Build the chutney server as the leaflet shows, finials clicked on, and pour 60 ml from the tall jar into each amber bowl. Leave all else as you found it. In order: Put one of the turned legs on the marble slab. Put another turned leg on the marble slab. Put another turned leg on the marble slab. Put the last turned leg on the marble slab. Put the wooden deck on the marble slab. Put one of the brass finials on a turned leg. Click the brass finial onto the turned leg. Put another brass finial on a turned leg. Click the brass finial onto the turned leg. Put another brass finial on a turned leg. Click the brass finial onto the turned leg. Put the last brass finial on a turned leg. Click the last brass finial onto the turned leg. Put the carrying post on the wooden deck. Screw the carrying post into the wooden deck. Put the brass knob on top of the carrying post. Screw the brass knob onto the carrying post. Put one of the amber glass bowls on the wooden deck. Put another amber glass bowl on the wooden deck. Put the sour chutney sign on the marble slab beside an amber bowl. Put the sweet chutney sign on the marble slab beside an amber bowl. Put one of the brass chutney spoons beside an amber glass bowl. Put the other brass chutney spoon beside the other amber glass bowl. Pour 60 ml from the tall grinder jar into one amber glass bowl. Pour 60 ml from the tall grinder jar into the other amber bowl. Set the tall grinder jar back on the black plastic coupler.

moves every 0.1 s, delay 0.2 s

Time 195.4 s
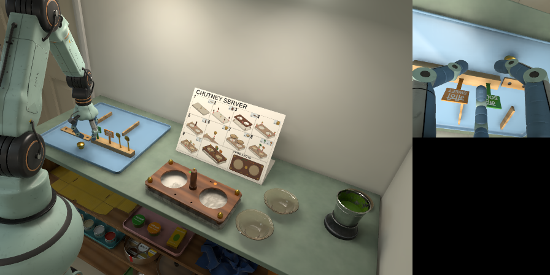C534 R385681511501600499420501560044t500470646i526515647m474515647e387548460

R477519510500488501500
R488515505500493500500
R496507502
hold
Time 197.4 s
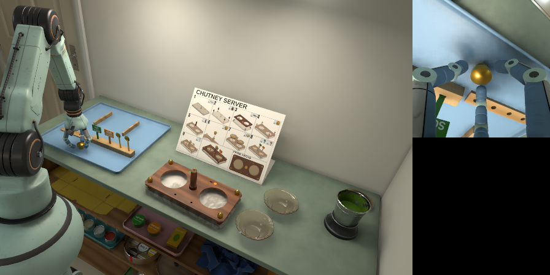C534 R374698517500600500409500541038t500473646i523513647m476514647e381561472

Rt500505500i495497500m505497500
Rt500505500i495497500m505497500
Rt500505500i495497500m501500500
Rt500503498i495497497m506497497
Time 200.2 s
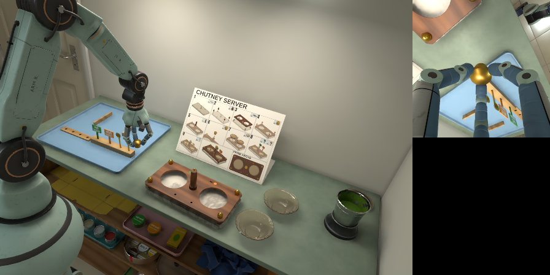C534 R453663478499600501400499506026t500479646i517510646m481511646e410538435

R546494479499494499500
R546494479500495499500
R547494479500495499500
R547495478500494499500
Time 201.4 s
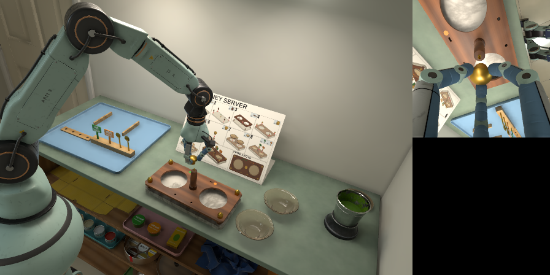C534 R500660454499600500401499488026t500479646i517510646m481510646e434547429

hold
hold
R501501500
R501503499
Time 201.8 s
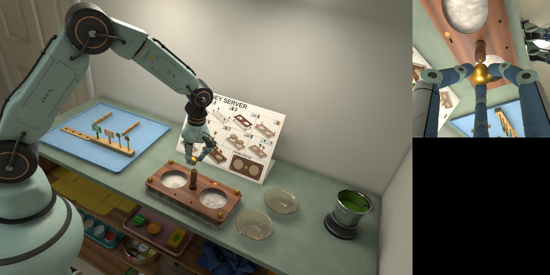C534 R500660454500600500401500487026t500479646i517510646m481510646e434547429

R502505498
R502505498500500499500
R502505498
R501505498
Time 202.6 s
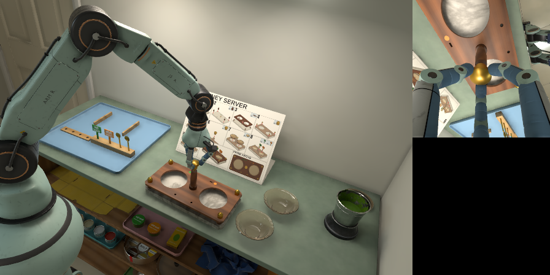C534 R501664453501600500401500487026t500479646i517510646m481510646e436549429

R500505500
R500506500
hold
R500499500
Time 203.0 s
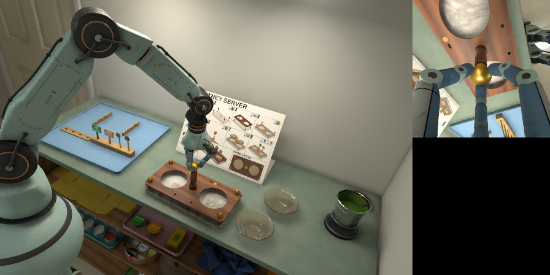C534 R501666453501600500401501487026t500479646i517510646m481510646e437549429

Ri482489490m519488489
hold
hold
hold
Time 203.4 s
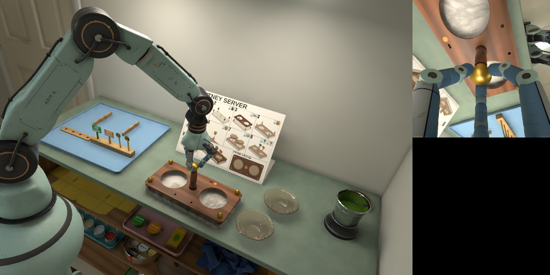C534 R501666453501600500401501487026t500479646i517510646m481510646e437549429

hold
R500500500500509500500
R500500500500519500500
R500500500500534500500
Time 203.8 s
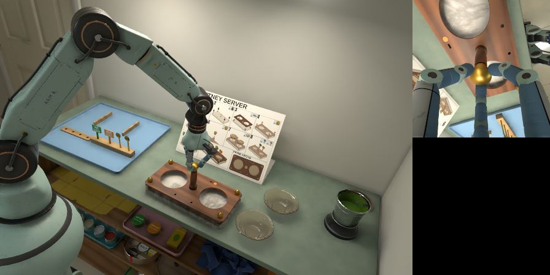C534 R501666453501600500400501493026t500479646i518509646m482511646e437549429

R500500500500548500500
R500500501500554500500
R500500501500555500500
R500500501500555500500
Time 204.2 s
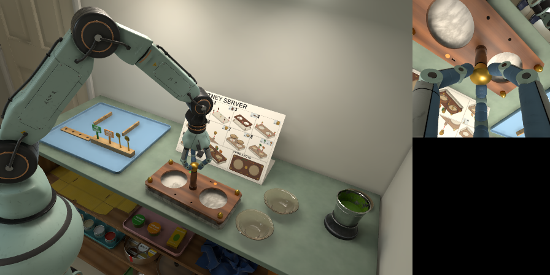C534 R501666453500600500421501562026t500479646i518509646m482511646e437549429

R500500501500556500500t500515493i481491490m518487490
R500500501500556500500
R500500501500556500500
R500500501500556500500
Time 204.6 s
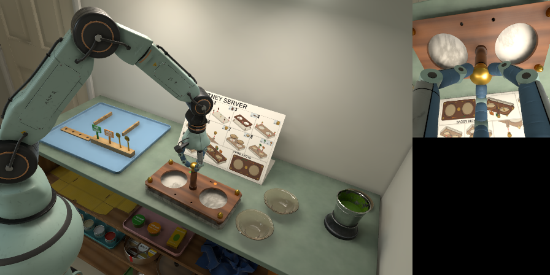C534 R501666453500600500493501600026t500479646i517510646m481510646e437549429

R500500501500555501500
R500500501500556501500
R500500501500556500500
R500500500500556500500
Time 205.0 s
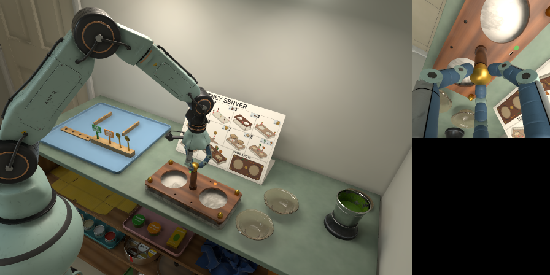C534 R501666453499600500568501573026t500479646i517510646m481510646e437550430

R500500500500556500500
R501500500500555500500
R500500500500556500500
R500500500500555500500
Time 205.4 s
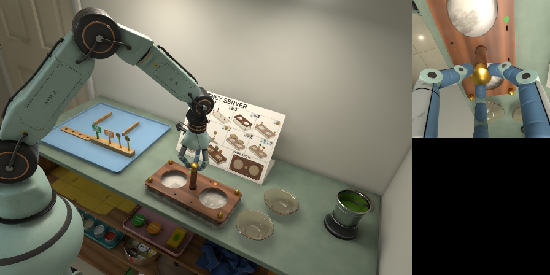C534 R501666453500600500600500499026t500479646i517510646m481510646e437550429

R501500500500555500500
R500500500500556500500
R500500500500556500500
R500500500500556500500
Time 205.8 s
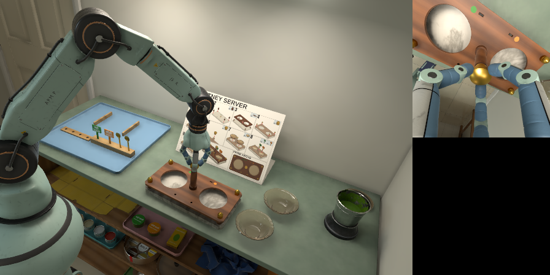C534 R501666453500600500567500426026t500479646i517510646m481510646e437550429

R500500500500556500500
R500500500500555500500
R500500500500555500500
R500500500500555500500
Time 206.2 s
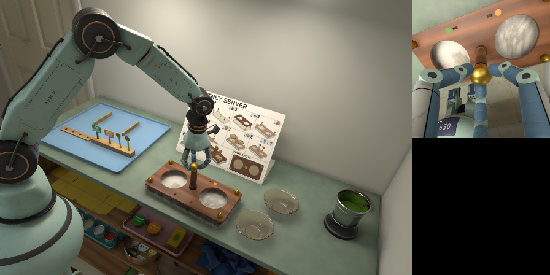C534 R502666453500600501500501400026t500479646i517510646m481510646e437550429

R500500500500555500500
R500500500500549500500
R500500501500541500500
R500500501500524500500
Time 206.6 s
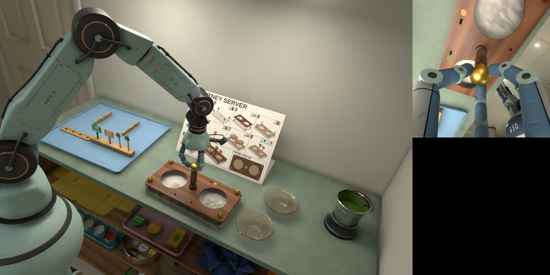C534 R501666453500600501424501435026t500479646i517510646m481510646e437550429

R500500501500509500500
hold
hold
R500500500500497500500t500512495i486492493m515490492
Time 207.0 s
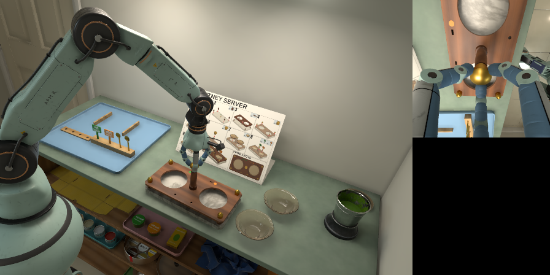C534 R501666453500600501415501447026t500479646i517510646m481510646e437549429

R500500501500494500500t500504499i495497498m505497498
R500500501500483500500t500499500i501500500m499501500
R501500501500471500500t500497500i503501500m497502500
R501501501500457500500t500496500i503502500m496502500
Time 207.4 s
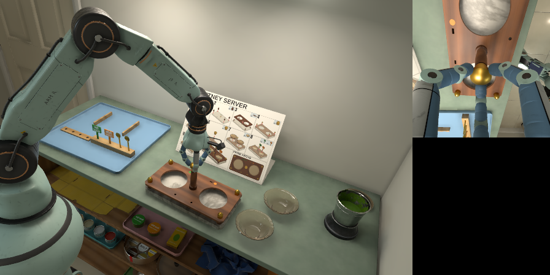C534 R501666453500600501422501437028t500478646i518511646m480511646e437549429

R500501501500446500500
R500500500500442500500
R500499500500441500500t500499500i503501500m499501500
R500500500500441500500t500499500i503501500
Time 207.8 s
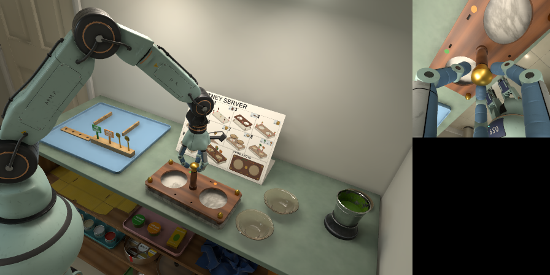C534 R502666453500600500485500401035t500474646i521512646m477513646e437550429

R500500500500441500500t500498500
R500500500501441500500
R499500500501441500500i501501500
R499500500500441500500
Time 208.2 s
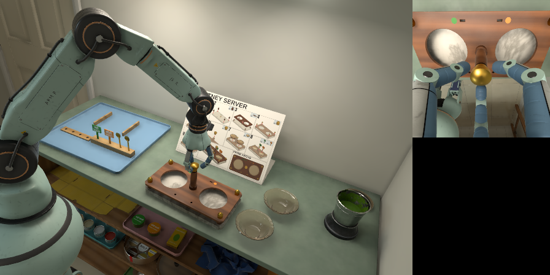C534 R502666453500600500567500425039t500473646i524513646m476513646e437550429

R500499500500442500500
R500500500500441500500
R500500500500441500500
R500500500500441500500
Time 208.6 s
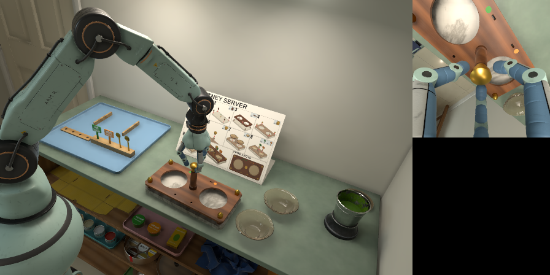C534 R501666453500600500599500514039t500472646i524514646m476514646e437550429

R500500500500440500500
R500500500500441500500
R500500500500442500500
R500500500500442500500
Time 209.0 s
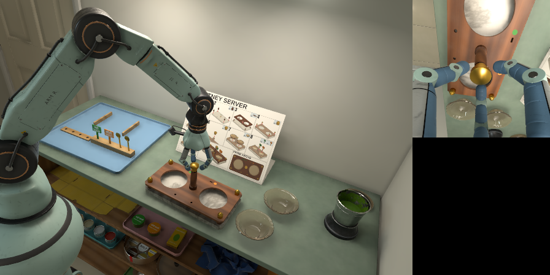C534 R501666453500600500561500580039t500472646i524514646m476514646e437550429

R499500500500442500500
R500500500500441500500
R500499500500441500500
R500500499500441500500
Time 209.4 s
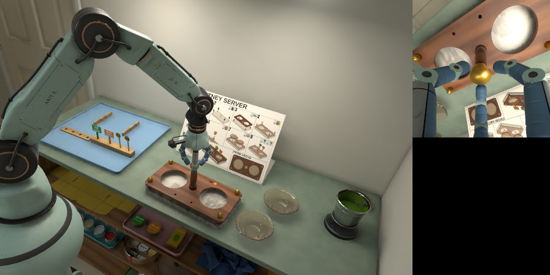C534 R501666453500600500478500598039t500472646i524514646m476514646e437550429

R500500499500441500500
R500500500501441500500
R500500501501442500500
R500500500500448500500
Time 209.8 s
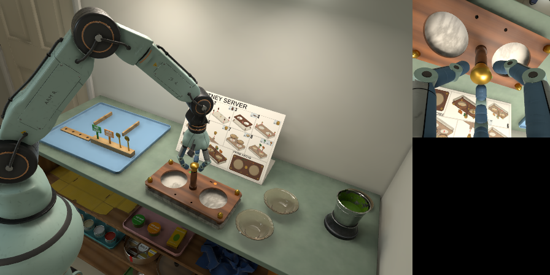C534 R501666453500600500411500545039t500472646i524514646m476514646e437550429

R500500500500459500500
R500500500500476500500
hold
hold
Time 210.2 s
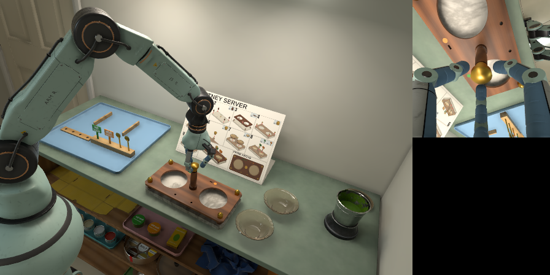C534 R501666453500600500401500487039t500472646i524514646m476514646e437550429

hold
R500500500500501500500t500504500i496498500m504498500
R500500500500502500500
R500500500500504500500t500504500i496498500m504498500
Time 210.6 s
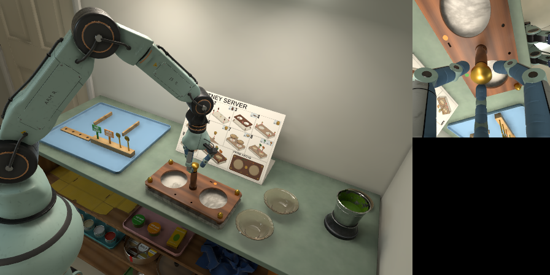C534 R501666453500600500401500486036t500474646i523513647m478513646e437550429

R500500500500506500500t500504500i496497500m504498500
R500500500500513500500t500504500i496497500m504498500
R500500500500523500500t500504500i496497500m504498500
R500500500500538500500t500502499i495498498m504497498
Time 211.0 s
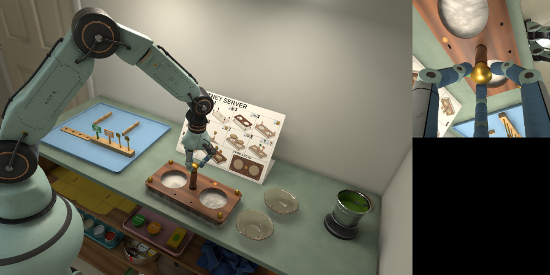C534 R501666453500600500400500502029t500477647i520511647m481511647e437550429

R500500500500549500500t500508496i488494494m511493494
R500500500500553500500t500514493i480490489m518489489
R500500500500555500500t500516492i480489488m519488488
R500500500500555500500m518489489
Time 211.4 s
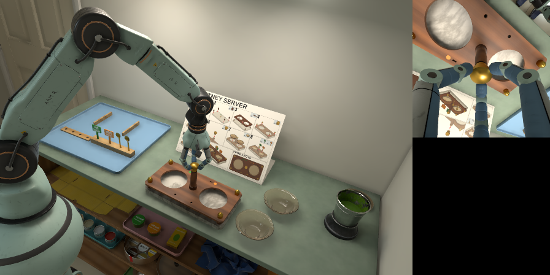C534 R501666453500600500426500567026t500478646i519510646m483510646e437550429

R500499500499555500500t500515493
R500499500499554500500m518489490
R500499500500554500500
R500499500500555500500
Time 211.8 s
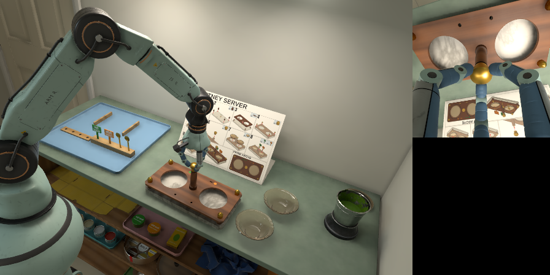C534 R501666453500600499498501600026t500479646i518510646m483510646e437550430

R500499500500555500500
R499499500500555500500
R499499500500555500500
R500499500500554500500
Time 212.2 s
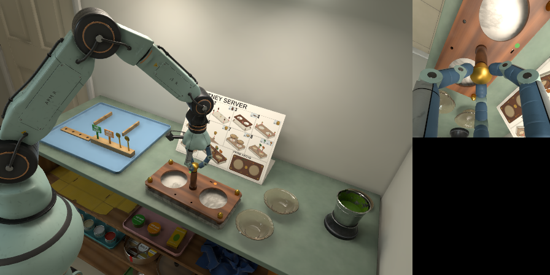C534 R501666453500600500572500569026t500479646i518510646m482510646e437550429

R500499500500554500500
R499499501500555500500
R499499501500555500500
R500499501500555500500
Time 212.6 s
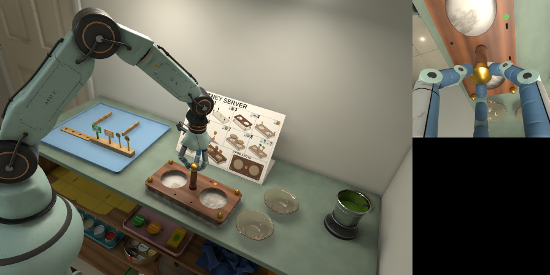C534 R501666453500600500600500495026t500479646i518511646m482510646e437550429

R500499501500555500500
R500499501500555500500
R500499501500554500500
R500499501500555500500
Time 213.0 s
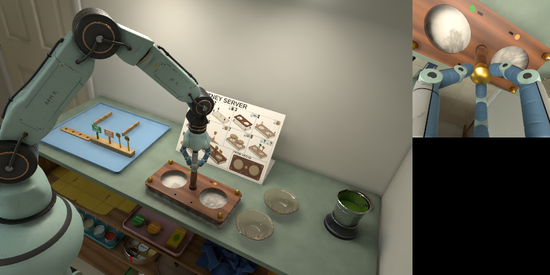C534 R501666453500600500572500431026t500479646i518511646m482510646e437550429

R500499501500555500500
R500499501500554499500
R500499501500556499500
R500499501500555500500
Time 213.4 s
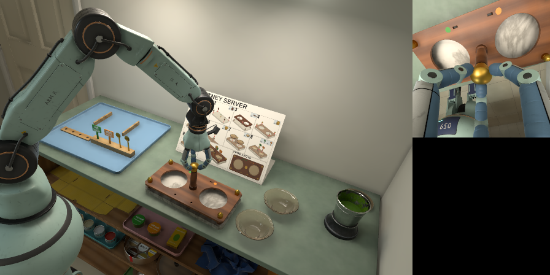C534 R501666453500600500489500401026t500479646i518511646m483510646e437550429

R501499501500554500500
R501499501500548500500
R501499501500540500500
R501499500500524500500
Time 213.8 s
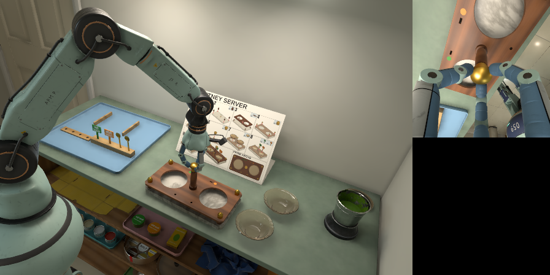C534 R501666453500600500429500430026t500479646i518511646m483510646e437550429

R500499500500508500500
hold
hold
hold
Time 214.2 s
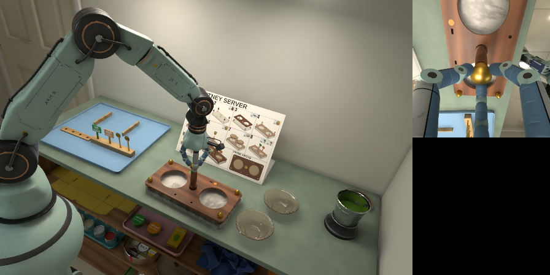C534 R501666453500600500415500447026t500479646i518511646m483510646e437550429

hold
R501498501
hold
hold
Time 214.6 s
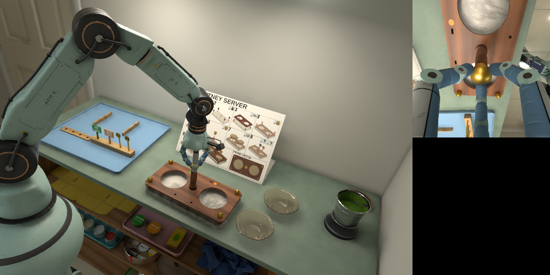C534 R501666453500600500416500446026t500479646i518511646m483510646e437550429

R500498500500499500500t500511496i486491493m514490493
R500498500500495500500t500504499i495497498m505497498
R501498500500484499500t500499500i501501500m499501500
R501499500500471499500t500497500i503501500m498502500
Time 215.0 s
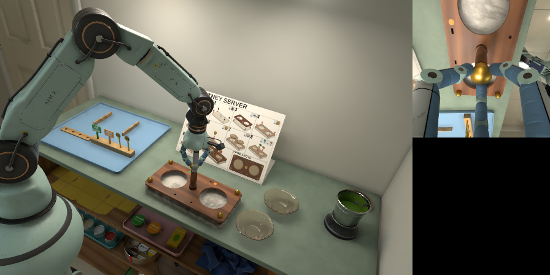C534 R501666453500600500417500444027t500478646i519511646m482510646e437550429

R500499500500457500500t500496499i504501499m497502499
R500500500500447500500
R500500500500443500500i502501500
R500500500500441500500m498501500
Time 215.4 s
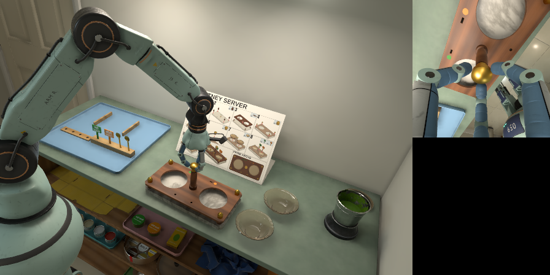C534 R501666453500600500473500404035t500475645i522513646m479513646e437550429

R500500500500441500500t500499501
R500501500500441500500i501501501m498501501
R499501500500441500500t500498501
R500500500500442500500
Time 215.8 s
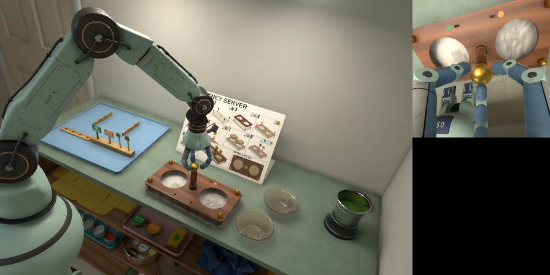C534 R501666453500600500549500413037t500474646i523514646m477513646e437550429

R500499500500441500500
R500500500500441501500
R500500500500441501500
R500500500500442500500
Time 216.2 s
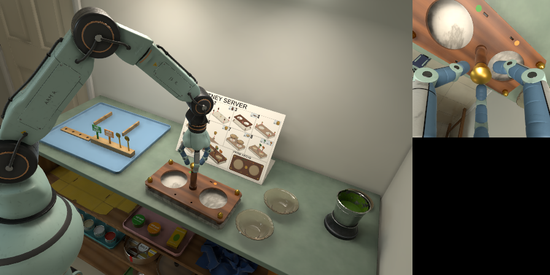C534 R501666453500600500600500493039t500472646i524514647m476514647e437550429

R500500500500442500500
R500500500500442500500
R500500500501442500500
R500500500500442500500
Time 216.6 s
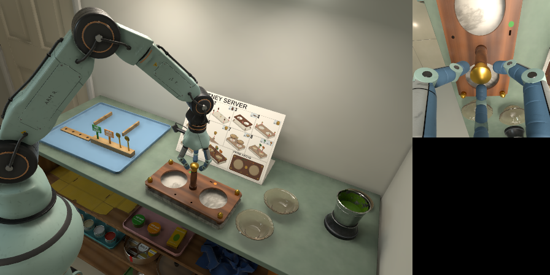C534 R501666453500600500577500564039t500472646i524514647m476514647e437550429

R500500500500441500500
R500500500500441500500
R500500500500441500500
R500500500500441500500
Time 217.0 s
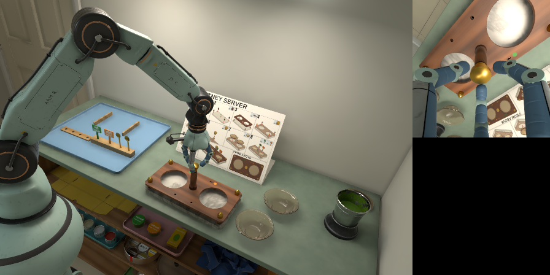C534 R501666453500600500490500600039t500472646i524514647m476514647e437550429

R500500500500440500500
R500500500500442500500
R500500500500441500500
R500500500500442500500
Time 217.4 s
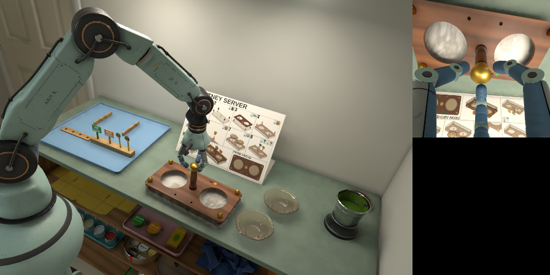C534 R501666453500600500423500564039t500472646i524514647m476514647e437550429

R500500500500449500500
R500500500501459500500
R500500500501476500500
R500500500500491500500
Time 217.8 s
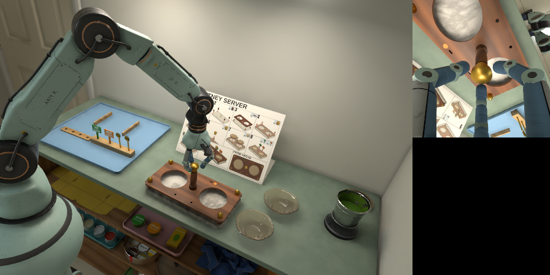C534 R501666453500600500400500494039t500472646i524514647m476514647e437550429

hold
R500500500
hold
hold
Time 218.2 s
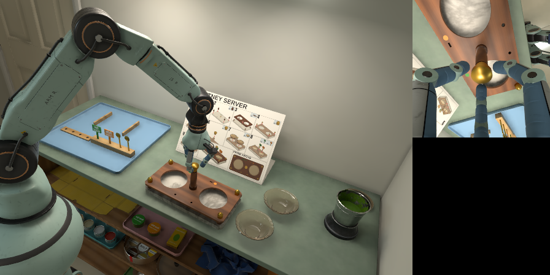C534 R501666453500600500401500486039t500472646i524514647m476514647e437550429

hold
hold
hold
R500501500500501500500t500504500i495497500m504497500
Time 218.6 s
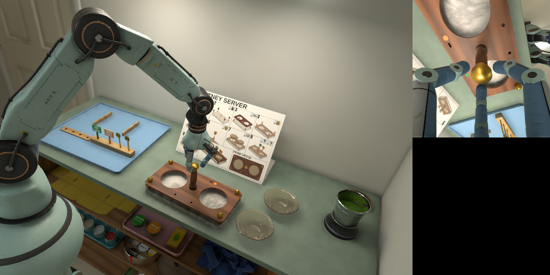C534 R501666453500600500401500487039t500472646i524514647m476514647e437550429

R500501500500503500500
R500500500500503500500t500504500i495497500m505497500
R500499500500505500500t500504500i495497500m505498500
R500500500500514500500t500504500i499499499m505498500
